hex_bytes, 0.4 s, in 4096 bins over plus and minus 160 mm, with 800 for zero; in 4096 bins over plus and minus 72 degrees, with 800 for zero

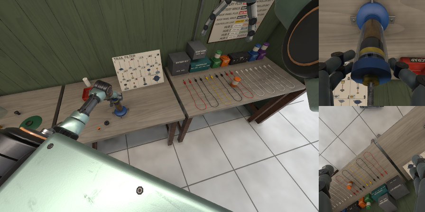R 228 195 448, 0 100 0, -93 0 37, 126, tips 0 -75 146, 12 74 147, -12 74 147. L -323 692 562, -9 91 41, -98 0 -20, 54, tips 0 36 146, 12 -35 147, -12 -35 147. Base. Camera 865, 0 81 58, 100 0 0

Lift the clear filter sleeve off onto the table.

8008008008008008000008008008008008008008008008007B17FD75A800800800B6080074B7C78008897E38008847E1800800800
